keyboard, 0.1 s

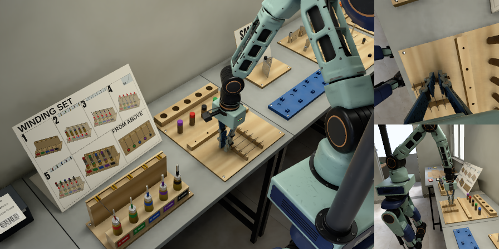R 139 1016 945, 0 100 0, -69 0 73, 12. Base. Camera 1049, 1 70 72, 100 -1 0

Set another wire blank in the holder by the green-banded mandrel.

> x12
